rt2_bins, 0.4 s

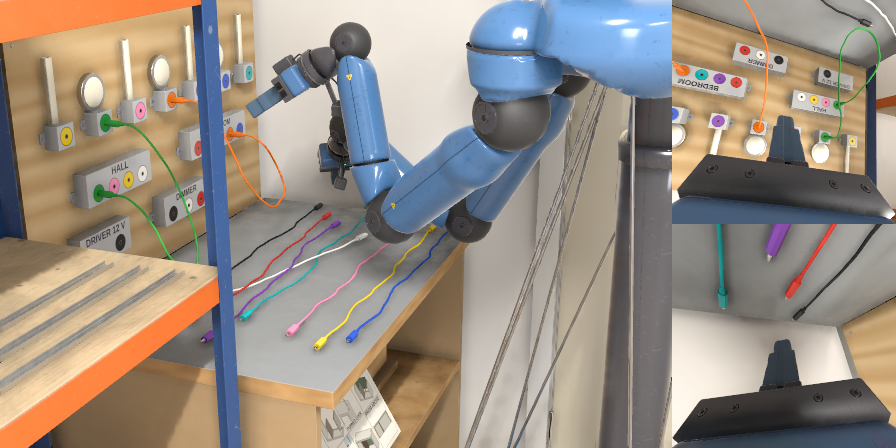R 605 -355 94, 38 -61 -70, 84 54 -1, 0. L 604 28 331, 82 12 -56, -13 99 1, 0. Base. Camera -215 1583 690, 37 -87 -32, -92 -39 -2

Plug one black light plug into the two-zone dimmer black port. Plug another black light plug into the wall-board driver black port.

0 146 112 107 132 129 71 255 129 172 70 125 143 182 255 128 128 128
